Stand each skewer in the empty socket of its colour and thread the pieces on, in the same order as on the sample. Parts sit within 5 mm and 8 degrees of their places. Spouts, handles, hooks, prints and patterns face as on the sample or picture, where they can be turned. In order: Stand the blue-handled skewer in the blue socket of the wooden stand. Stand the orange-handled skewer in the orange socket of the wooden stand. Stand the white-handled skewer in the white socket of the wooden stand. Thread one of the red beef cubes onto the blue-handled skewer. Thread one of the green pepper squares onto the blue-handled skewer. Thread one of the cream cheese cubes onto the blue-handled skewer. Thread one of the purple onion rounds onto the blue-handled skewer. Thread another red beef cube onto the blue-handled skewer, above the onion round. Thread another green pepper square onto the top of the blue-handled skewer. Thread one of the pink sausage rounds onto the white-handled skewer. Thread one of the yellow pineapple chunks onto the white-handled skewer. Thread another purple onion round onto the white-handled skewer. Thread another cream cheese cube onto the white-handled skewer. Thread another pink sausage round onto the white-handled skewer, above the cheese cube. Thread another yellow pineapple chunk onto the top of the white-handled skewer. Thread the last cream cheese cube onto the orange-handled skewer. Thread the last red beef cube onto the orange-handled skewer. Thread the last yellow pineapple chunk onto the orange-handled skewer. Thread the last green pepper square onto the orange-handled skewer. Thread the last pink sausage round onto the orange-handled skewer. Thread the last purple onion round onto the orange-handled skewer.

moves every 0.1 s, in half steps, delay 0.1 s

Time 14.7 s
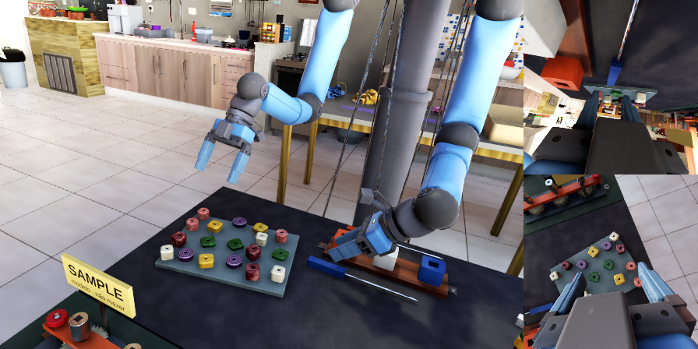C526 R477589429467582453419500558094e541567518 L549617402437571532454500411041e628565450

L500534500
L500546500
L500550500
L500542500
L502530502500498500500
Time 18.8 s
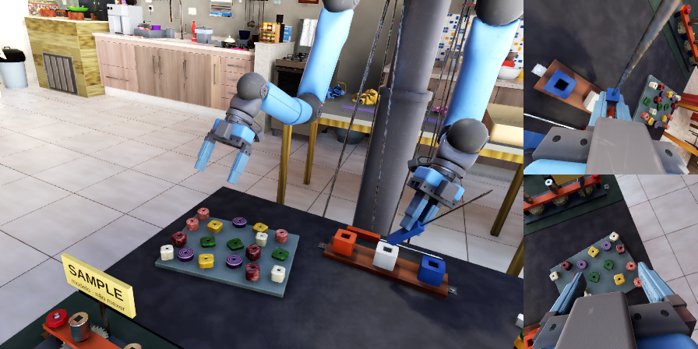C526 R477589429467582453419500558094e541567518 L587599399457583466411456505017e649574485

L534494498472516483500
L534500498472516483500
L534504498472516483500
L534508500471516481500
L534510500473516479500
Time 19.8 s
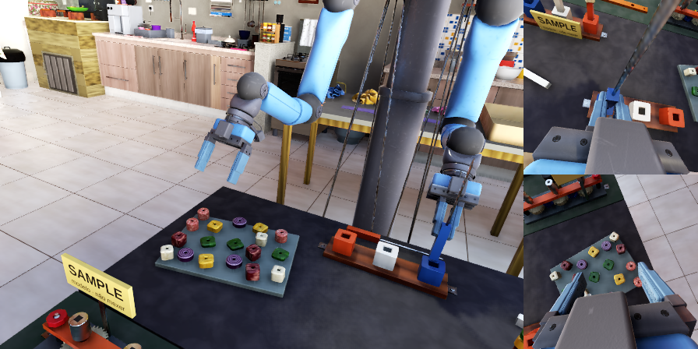C526 R477589429467582453419500558094e541567518 L604602398468572438410498544017e659571504

hold
hold
L498508498
L498516498
L500520500500502500500
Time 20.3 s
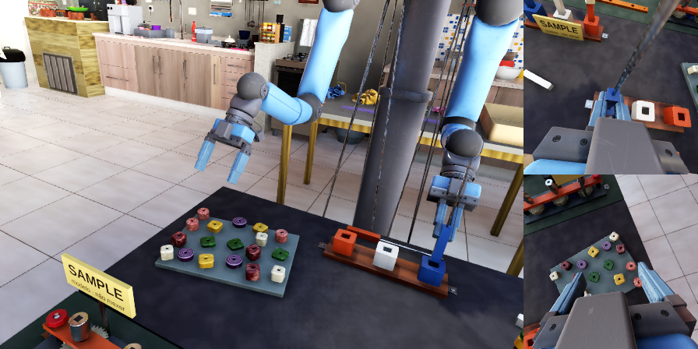C526 R477589429467582453419500558094e541567518 L605603398469571437410500544017e660571506

L500522500
L500524500
L500530502
L500536500
L500532500
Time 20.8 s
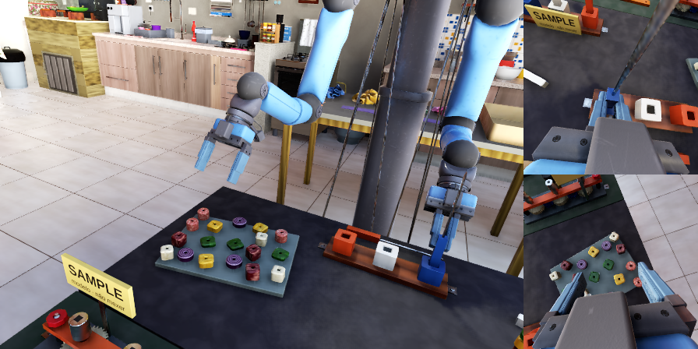C526 R477589429467582453419500558094e541567518 L605611398468571437411500545017e660571506

L500526500
L500518500
L500510500
hold
L500504500
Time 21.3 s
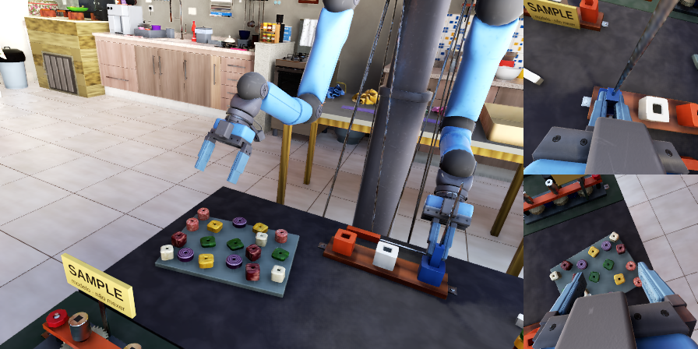C526 R477589430467582453419500558094e541567518 L605615398468570437411500545017e660571506

hold
L500504500502500500523
hold
hold
hold
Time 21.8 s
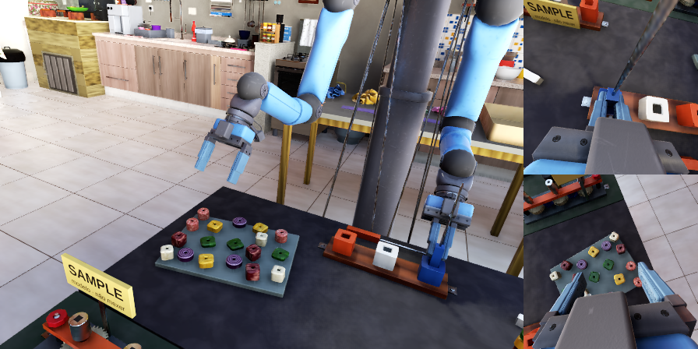C526 R477589429467582453419500558094e541567518 L605615398468571437411500545017e660571506

L500502500
hold
L502498504
L508494515
L514492530
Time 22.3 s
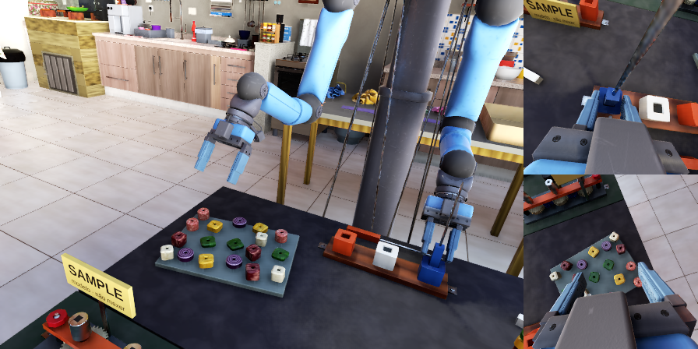C526 R477589429467582453419500558094e541567518 L605616398468571437411500545040e660571506

L520488548502498502500
L522486560507496505500
L510490549514492512500
L494498531520488518500
L484502518525486519500
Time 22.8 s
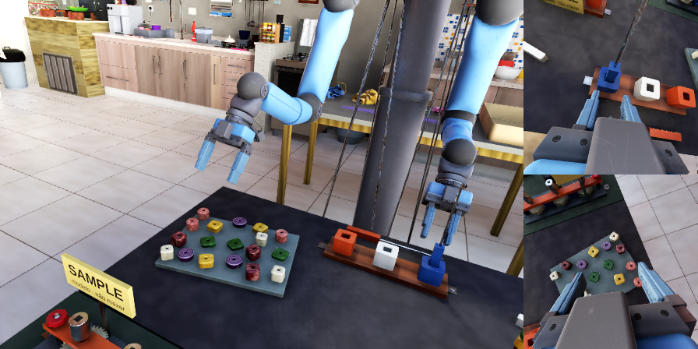C526 R477589429467582453419500558094e541567518 L609613411466574441409491540040e665567516

L482502514527486519500
L482504514527484519500
L482504516527484519500
L482502516527484519500
L482502516528484517500
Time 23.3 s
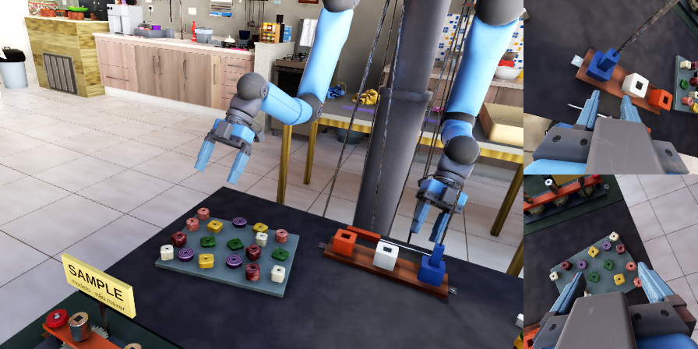C526 R477589429467582453419500558094e541567518 L604614415460580455408467521040e663568513

L482504516528484515500
L482504514528484515500
L482504516528484515500
L482502516528484515500
L482502516530484514500
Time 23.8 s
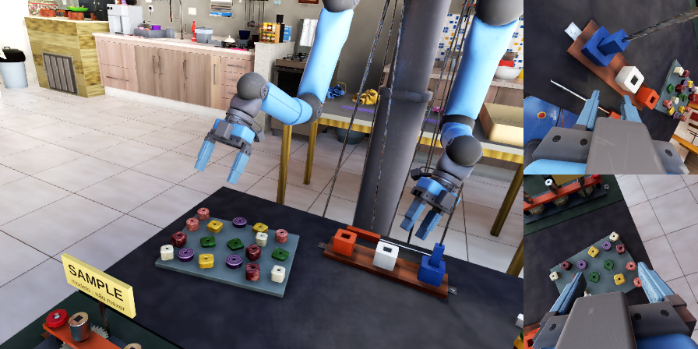C526 R477589429467582453419500558094e541567518 L599615420455584471413451496040e661570509

L482502516530482512500
L482502514530482510500
L482502516530484510500
L482502516530484510500
L482502516530482510500
